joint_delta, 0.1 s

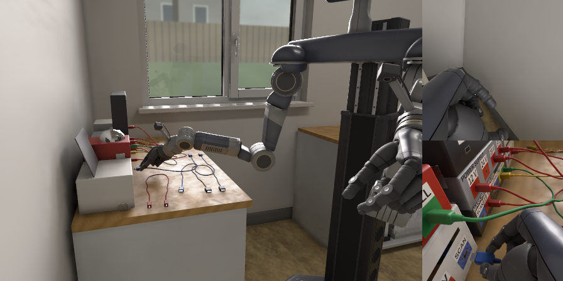R joints 58 19 -24 84 -28 -56 104, 465 -608 800, 67 -28 -68, -39 -92 -1, 5, tips 14 32 125, 16 60 126, 6 45 62, -10 43 56, -22 42 51. L joints -1 27 20 122 4 -91 47, 526 265 995, 56 -47 -68, -65 -76 -1, 18, tips 15 -24 124, 15 -71 125, 6 -43 74, -10 -40 66, -21 -39 60. Torso joints 522. Base. Camera 934 437 1175, -60 -76 -23, -79 62 0

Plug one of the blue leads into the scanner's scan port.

R481509503490475476546495t502517495i503484494m500500500r500500500l501499501 L500500500500500500500501t500500500i500500500m500500500r500500499l500500500 B500500500
